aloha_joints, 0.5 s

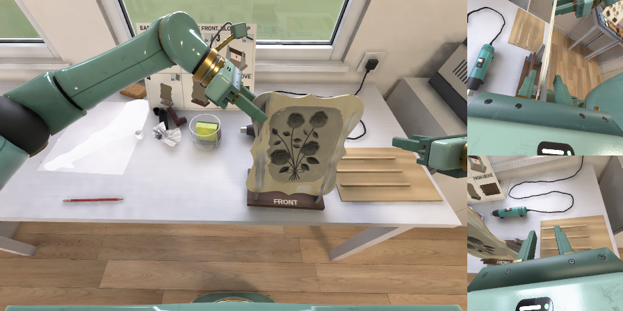R joints 114 102 -121 136 55 -46 -122, 442 -385 229, 76 11 -64, 14 -99 -1, 36. L joints 81 22 -71 84 -88 77 -55, 484 -57 276, -23 -76 -60, -96 7 28, 35. Torso joints 317. Base. Head 0 54. Camera 147 0 583, 59 0 -81, 0 -100 0
[1.414, 0.375, -1.240, 1.474, -1.542, 1.350, -0.959, 0.32, 1.986, 1.772, -2.111, 2.367, 0.967, -0.807, -2.135, 0.33, 0.317, 0.000, 0.000, 0.000, -0.001, 0.944]

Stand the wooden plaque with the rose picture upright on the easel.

[1.443, 0.419, -1.224, 1.477, -1.517, 1.400, -0.992, 0.32, 1.986, 1.772, -2.111, 2.367, 0.967, -0.808, -2.134, 0.33, 0.317, 0.000, 0.000, 0.000, -0.003, 0.942]
